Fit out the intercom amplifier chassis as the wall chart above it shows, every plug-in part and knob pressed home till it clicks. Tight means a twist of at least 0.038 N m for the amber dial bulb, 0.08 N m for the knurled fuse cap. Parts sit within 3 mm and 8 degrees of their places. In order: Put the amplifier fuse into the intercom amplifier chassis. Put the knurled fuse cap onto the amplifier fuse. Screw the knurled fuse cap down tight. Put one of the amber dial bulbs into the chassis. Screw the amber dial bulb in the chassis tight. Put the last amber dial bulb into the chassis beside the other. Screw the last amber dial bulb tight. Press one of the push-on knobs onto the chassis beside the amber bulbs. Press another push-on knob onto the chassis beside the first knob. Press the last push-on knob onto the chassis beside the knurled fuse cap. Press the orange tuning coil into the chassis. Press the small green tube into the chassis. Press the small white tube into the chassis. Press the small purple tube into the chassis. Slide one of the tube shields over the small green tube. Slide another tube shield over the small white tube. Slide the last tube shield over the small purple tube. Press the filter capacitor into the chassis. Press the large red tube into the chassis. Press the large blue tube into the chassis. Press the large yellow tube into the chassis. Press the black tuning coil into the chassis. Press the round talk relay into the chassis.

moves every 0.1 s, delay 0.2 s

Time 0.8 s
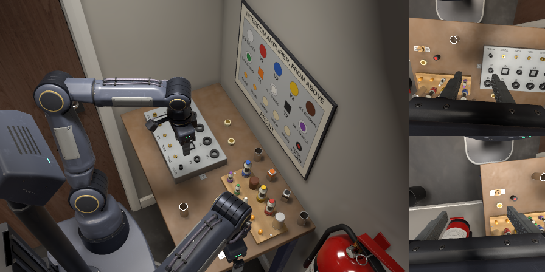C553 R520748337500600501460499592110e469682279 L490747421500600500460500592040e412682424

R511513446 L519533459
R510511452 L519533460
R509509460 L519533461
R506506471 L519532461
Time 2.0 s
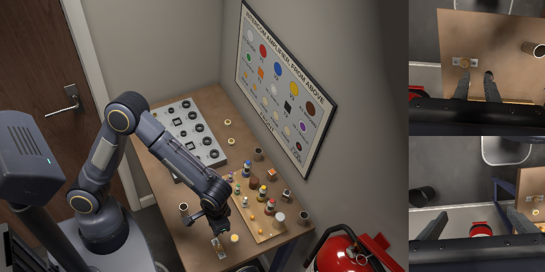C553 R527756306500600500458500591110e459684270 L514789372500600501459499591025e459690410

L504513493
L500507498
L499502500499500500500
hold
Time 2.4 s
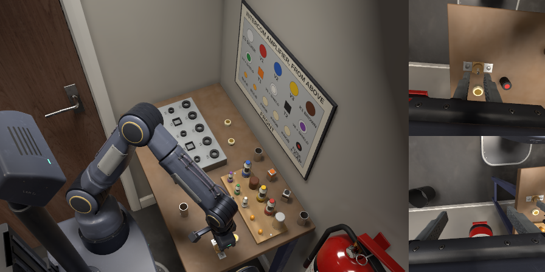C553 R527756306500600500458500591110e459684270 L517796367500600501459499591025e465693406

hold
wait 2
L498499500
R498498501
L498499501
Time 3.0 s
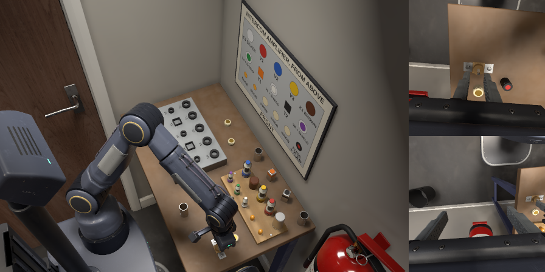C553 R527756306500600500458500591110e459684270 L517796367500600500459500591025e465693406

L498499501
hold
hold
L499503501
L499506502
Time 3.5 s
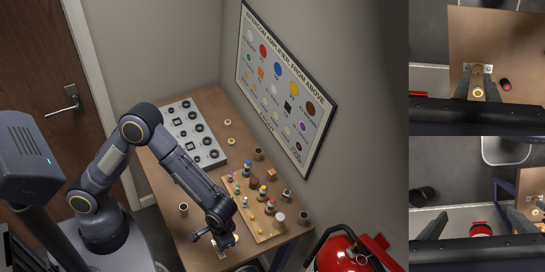C553 R527756306500600500458500591110e459684270 L516796367500600500459500591025e464693407

L499512503
L499515502
L499513501
L499507500
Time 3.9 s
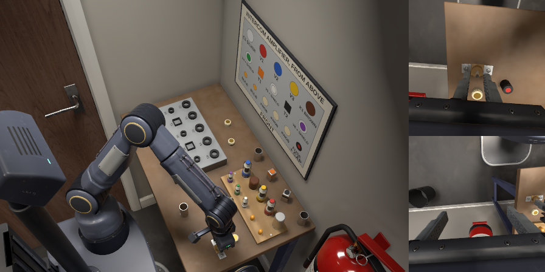C553 R527756306500600500458500591110e459684270 L516800368500600500459500591025e466694406

L499503500
hold
hold
L499500501500500500493
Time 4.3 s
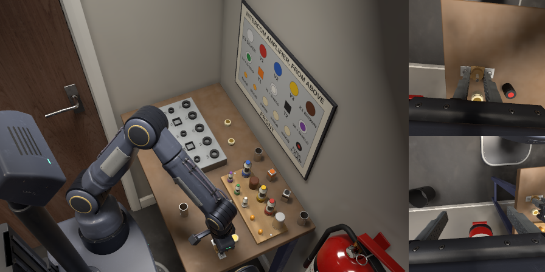C553 R527756306500600500458500591110e459684270 L516802368500600500459500591025e467695406

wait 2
L498499500
L498499500500500500493
hold
L499499500500500500496
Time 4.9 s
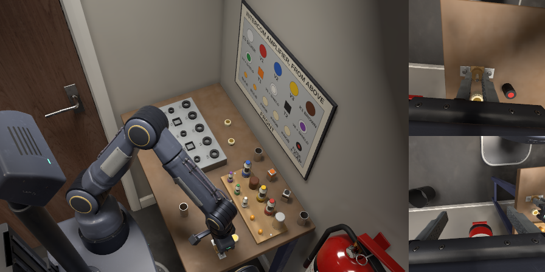C553 R527756306500600500458500591110e459684270 L516802368500600500459500591012e467695406

hold
L499499501500500499497
hold
hold
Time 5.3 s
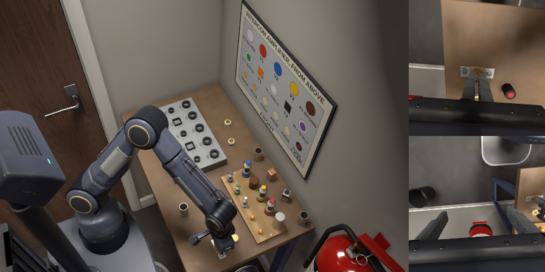C553 R527756306500600500458500591110e459684270 L516802368500600500459500591005e467695406

L499494500500500500504
L499487500
L498478503
L495473508
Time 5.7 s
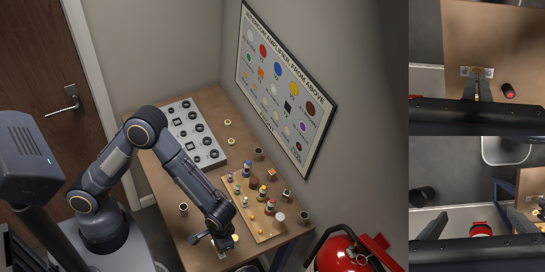C553 R527756306500600500458500591110e459684270 L516801368500600500459500591005e466694406

L490473519
L484477531
R498499501 L480482542
L476486549
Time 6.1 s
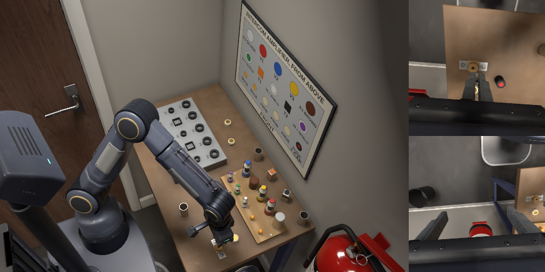C553 R527756306500600501458500591110e459684270 L514791373500600500459500591005e457689412

L475490551
L475492550
L475494551
L475495552
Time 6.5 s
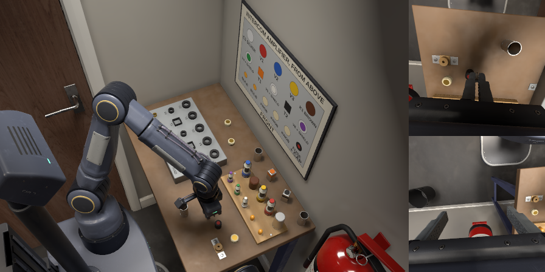C553 R527756306500600500458500591110e459684270 L505785393501600500459501591005e441685422

L475496551
L475496551
L475497550
L477498548
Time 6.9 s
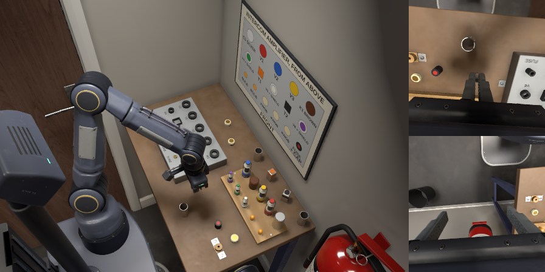C553 R527756306500600500458500591110e459684270 L494784415500600500459501591005e427684426

L480499540
L484500532
L490502521
L495504511
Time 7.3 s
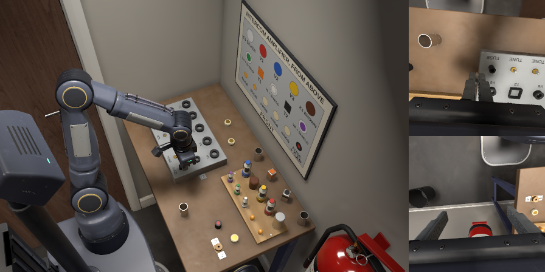C553 R527756306500600500458500591110e459684270 L486783434500600500459501591005e419683427

L497503504
hold
L499500499
hold
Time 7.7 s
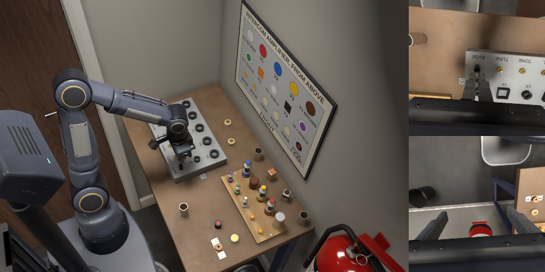C553 R527756306500600500458500591110e459684270 L484784438500600500459500591005e418683428

hold
hold
hold
L500500499
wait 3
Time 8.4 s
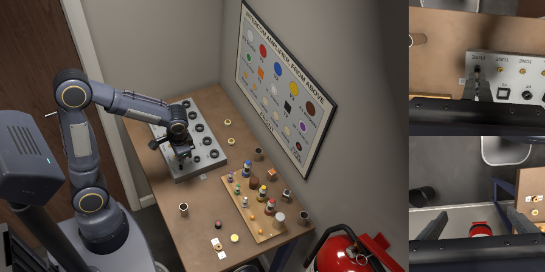C553 R527756306500600500458500591110e459684270 L484785438500600500459500591005e419683428

L499500500
L498502501
L498504501
L499504500
L499504500
L499504500
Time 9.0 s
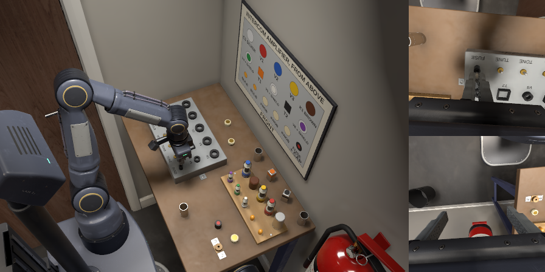C553 R527756306500600500458500591110e459684270 L484786438500600500459500591005e420684428

L499504500
L499504500
L499504500
L499499500
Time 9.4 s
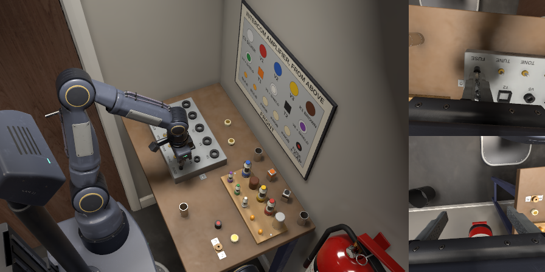C553 R527756306500600500458500591110e459684270 L484788438500600500459500591005e421684428

hold
hold
hold
hold
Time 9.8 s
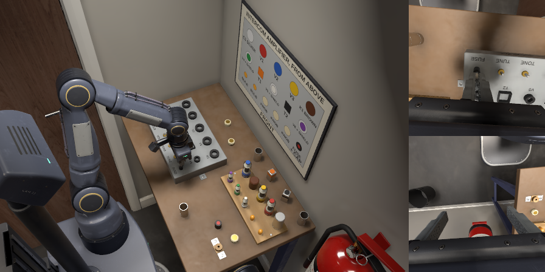C553 R527756306500600500458500591110e459684270 L484788438500600500459500591005e420684428

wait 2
L499500499
L499501499
L500501500
L500501500
L500501501
L499501501
L498501500
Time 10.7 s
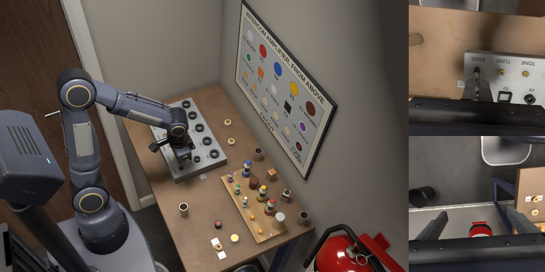C553 R527756306500600500458500591110e459684270 L484788438500600500459500591005e421684429

L497500499
L498500498
L499501497
L500501498
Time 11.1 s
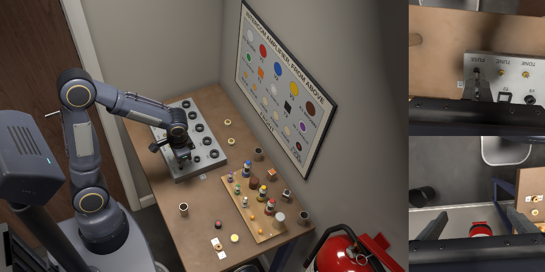C553 R527756306500600500458500591110e459684270 L483789438500600500459500591005e421684428

L501501498
L502501500
L501501501
L500501501
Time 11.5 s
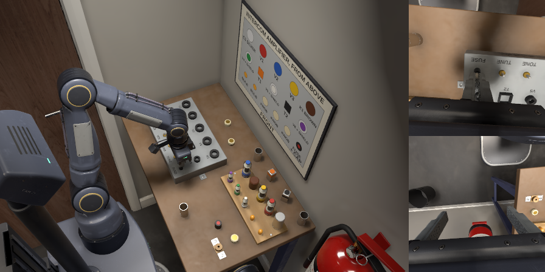C553 R527756307500600500458500591110e459684270 L484789438500600500459500591005e422684429

L498500501
hold
L499500499
L499501499
